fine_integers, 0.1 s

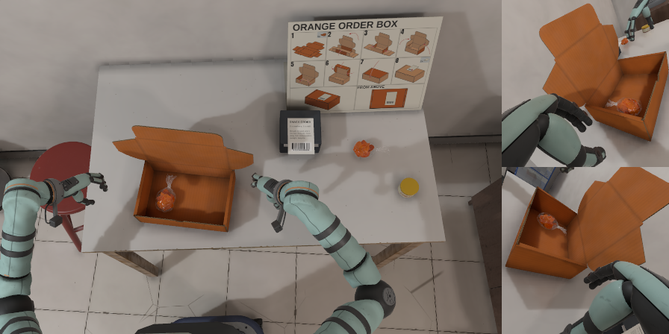R 504 -215 129, 0 1 -100, 74 67 1, 76, tips 12 -5 105, 17 84 105, 4 84 106. L 516 230 157, -10 -25 -96, -78 62 -8, 33, tips 13 -17 104, 18 -62 106, 4 -62 105. Base. Camera 150 -192 1326, 34 1 -94, -3 -100 -3
50382,-21512,12860,12716,28721,134,7580,1240,-463,10480,1745,8382,10550,365,8373,10555,51575,23045,15700,12539,-26419,2726,3289,1277,-1682,10414,1819,-6226,10557,383,-6237,10497,0,0,0

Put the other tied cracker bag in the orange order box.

53114,-27668,12212,15297,27450,-15,7567,1247,-455,10484,1739,8326,10552,370,8343,10554,51582,23036,15689,12543,-26421,2705,3281,1263,-1697,10414,1816,-6232,10555,381,-6265,10555,4,-1,0
